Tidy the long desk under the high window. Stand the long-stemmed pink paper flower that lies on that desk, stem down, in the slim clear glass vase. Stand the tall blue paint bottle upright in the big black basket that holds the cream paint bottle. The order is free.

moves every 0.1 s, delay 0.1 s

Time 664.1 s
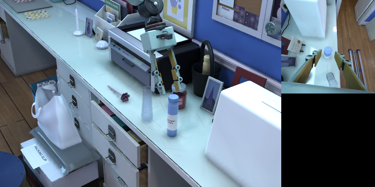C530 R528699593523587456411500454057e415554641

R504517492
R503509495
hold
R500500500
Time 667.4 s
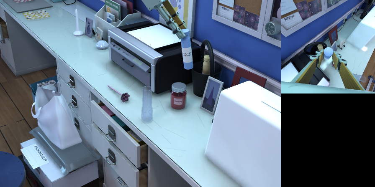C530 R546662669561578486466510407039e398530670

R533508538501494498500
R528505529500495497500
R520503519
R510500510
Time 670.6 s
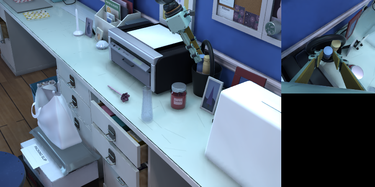C530 R565696684550585487472502404047e422568679

R472472491
R462475486501502503500
R454480485503505505500
R450488486504508506500
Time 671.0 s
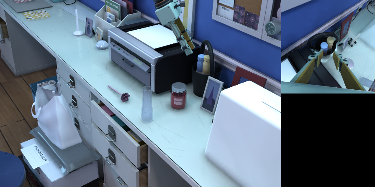C530 R550687679549586487469504405047e411549676

R447494487504509508500
R446497489504510509500
R446497489504511510500
R446497489504511510500
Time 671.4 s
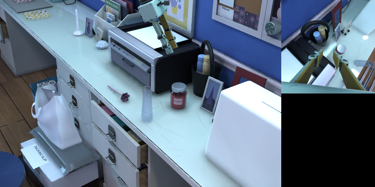C530 R524685673538591487453507412047e401535673

R445498489504510510500
R445497489504510510500
R446497489505511510500
R446500489505511510500
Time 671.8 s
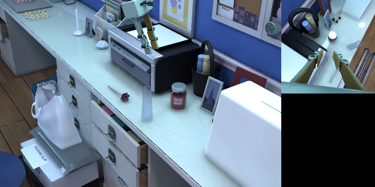C530 R503683669529595488442508419047e392524669

R446504489505511510483
R449514490505512511500
R454525491506513511500
R466538493506512511500
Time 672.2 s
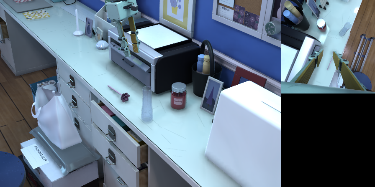C530 R481689665516598492428506431036e388519665

R478548496506511510500
R488554498505510509500
R492555498504509508500
R495554499503507505500
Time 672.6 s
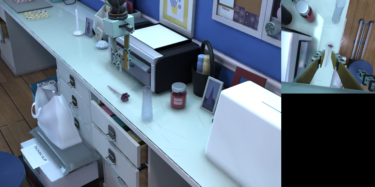C530 R474711664503600498418501443030e400533662

R497552500502505503500
R498542500
R499530500
R500515500
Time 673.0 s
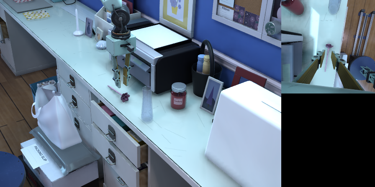C530 R474730664499600499415499447030e411546662

hold
R500499500
hold
R500502500501500500485
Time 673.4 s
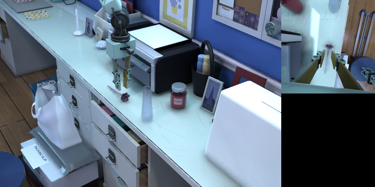C530 R474731664500600500415500447030e411546662

R499511501
R498521501
R498524502
R498520501
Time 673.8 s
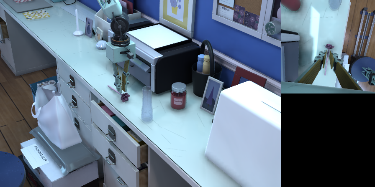C530 R473738664499600500415500447015e414552662

R500517501
R500515500
R500509500
hold
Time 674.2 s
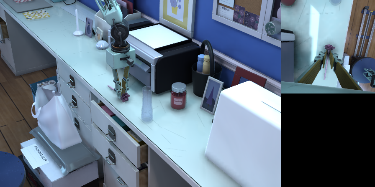C530 R473744664499600500415500447015e417556662

R500499500
R500500500500500500493
hold
hold
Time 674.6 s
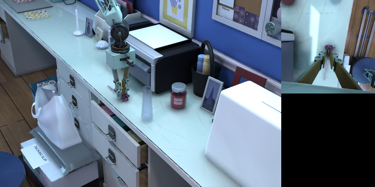C530 R473744664500600500415500447013e417556662

hold
hold
hold
R500494499495500497500
R500488499491500495500
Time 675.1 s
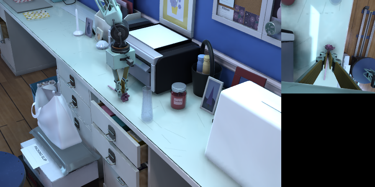C530 R473744664501600498415500447007e416555663

R500484501490500494500
R500486500490500494500
R501486500490500494500
R500485500489500494500
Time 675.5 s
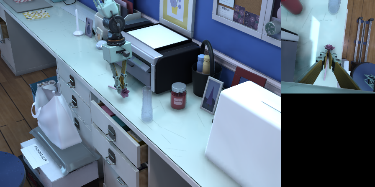C530 R473736664511598483415500447007e412548671

R501486500489500494500
R501485500489501494500
R501484499488501493500
R501483499486500492500
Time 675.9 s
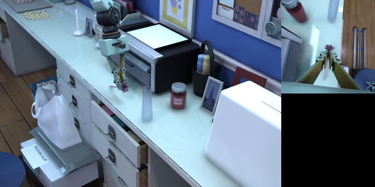C530 R473731663519593470415500448007e408545680

R502481499484500491500
R502481498483500491500
R503480498482500490500
R503481497482500489500
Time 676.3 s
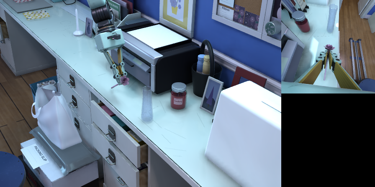C530 R474722663531581451415500447007e405544692

R503481497482500489500
R503482496482501490500
R503482495481501490500
R504479494481500489500
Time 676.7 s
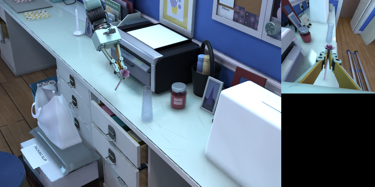C530 R475714661542562434415500447007e405550704

R504475493482500489500
R505470492482501489500
R506466490481501489500
R508461488481500489500
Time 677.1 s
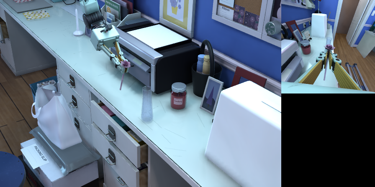C530 R478699657550534421415500447007e406556711

R510457484483500490500
R513456477486501491500
R517457472488500493500
R520460468492500495500
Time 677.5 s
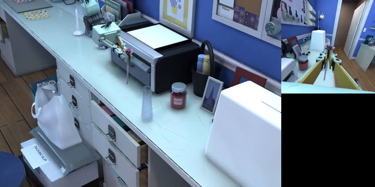C530 R483683649553517417415500447007e407556707

R522464465495500497500
R523467463
R524471462
R525478459
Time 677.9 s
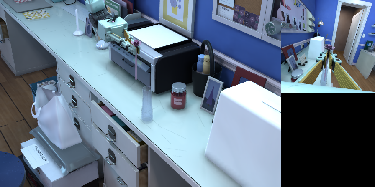C530 R493668633553513416415500447007e407548693

R525488459
R521498466
R514503477
R507503489
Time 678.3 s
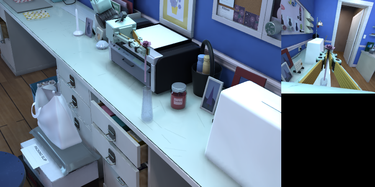C530 R503666619552512416415500447007e410548681

hold
hold
hold
hold
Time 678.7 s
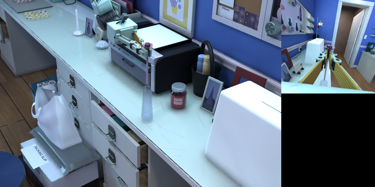C530 R503666618553512416415500447007e410549680

hold
R500514500499500499500
R500529500498500499500
R501543500
R499547500
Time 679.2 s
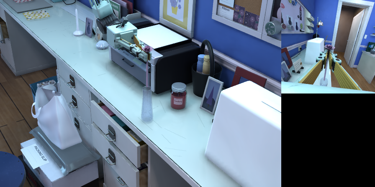C530 R503675618553510416415500447007e416559681

R500549500
R500547500
R500538500500499500500
R500529501
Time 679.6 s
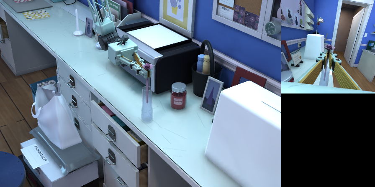C530 R503695618553509416415500447007e425576683

R500521500
R500517500
R500510500
hold
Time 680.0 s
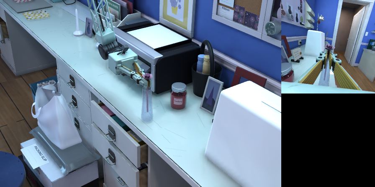C530 R503704618553509416416500446007e427583683

hold
hold
hold
R499500500500500500540
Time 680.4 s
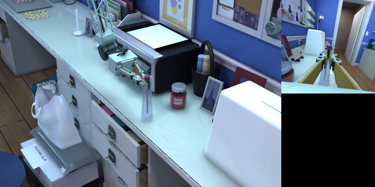C530 R503704618554509416416500446007e427582683

R500500500500500500540
R500500500500500500540
R500500500500500500540
R500500500500500500540
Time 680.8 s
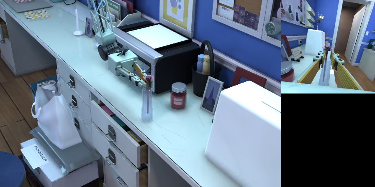C530 R503704618554509416416500446037e427582683

R500500500500500500540
hold
hold
hold
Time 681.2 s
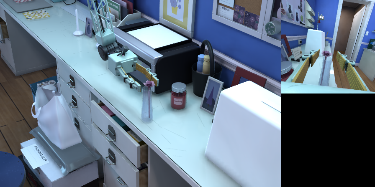C530 R503704618554509416416500446084e427582683

hold
R496497505
R490491515
R486484523
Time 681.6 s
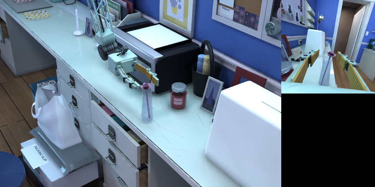C530 R501702621554509416416500446084e426580686

R484480525
R484473525
R484464525
R486464522
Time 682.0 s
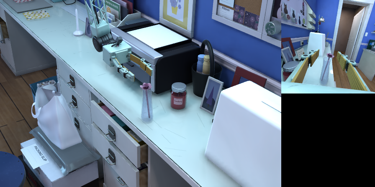C530 R495693631555509417416500445084e419569694

R490471516
R495483510
R498493504
hold
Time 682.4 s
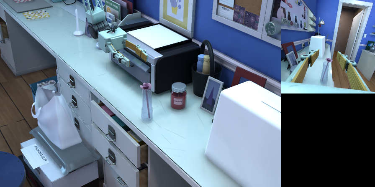C530 R491682637554510417416500446084e413561698

R500500499
hold
hold
hold
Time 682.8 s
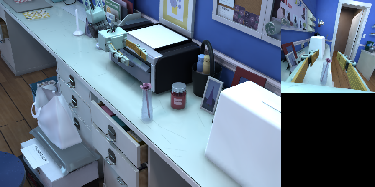C530 R491682637554509416416500446084e414561698

hold
hold
hold
hold
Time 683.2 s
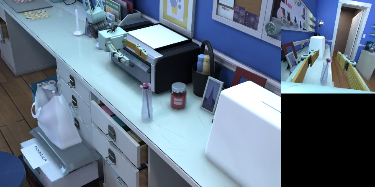C530 R491682637554509416416500446084e414561698

hold
hold
hold
hold
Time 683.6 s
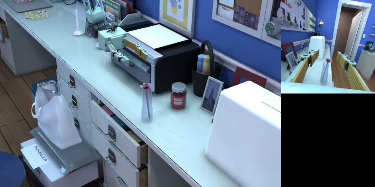C530 R491682637554509416416500446084e414561698

done
